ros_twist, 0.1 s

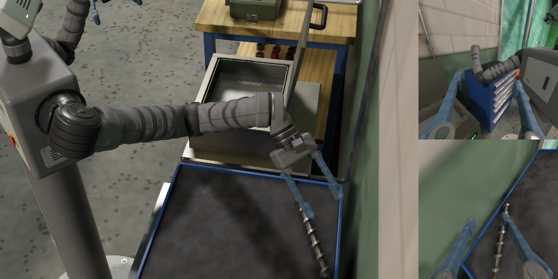R 436 -680 1091, 7 -74 -67, -98 7 -18, 65. L 355 135 1252, -11 -99 -8, -98 12 -17, 124. Camera -195 -1197 2056, 39 61 -69, 82 -57 -4

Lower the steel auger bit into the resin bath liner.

right_twist: {linear: {x: -0.008, y: 0.072, z: -0.090}, angular: {x: 0.29, y: 0.27, z: -0.59}}
right_gripper: {position: 0.065}
left_twist: {linear: {x: 0.000, y: 0.000, z: 0.000}, angular: {x: 0.00, y: 0.00, z: 0.00}}
left_gripper: {position: 0.124}
